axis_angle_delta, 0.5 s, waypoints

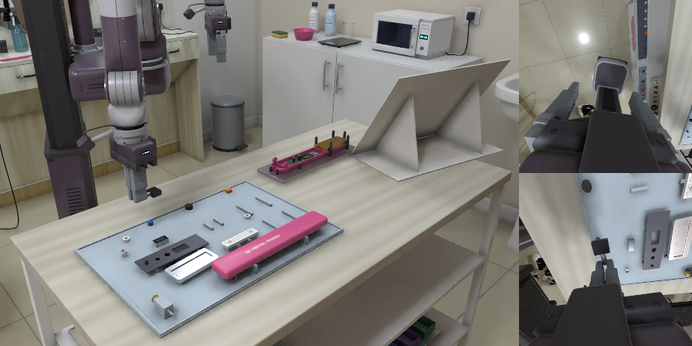R -7 -496 98, -1 0 -100, 43 -91 -1, 7. L 332 107 236, 0 0 -100, 0 -100 0, 94. Base. Camera -70 -1414 572, 30 85 -43, 94 -34 0

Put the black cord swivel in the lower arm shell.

right position: 17.7 8.2 0.0; rotation: 0.15 -0.25 -0.96 1.3; gripper: 0.0
left position: 0.0 0.0 0.0; rotation: -0.83 0.55 -0.09 0.1
base: 0.0 0.0 0.0
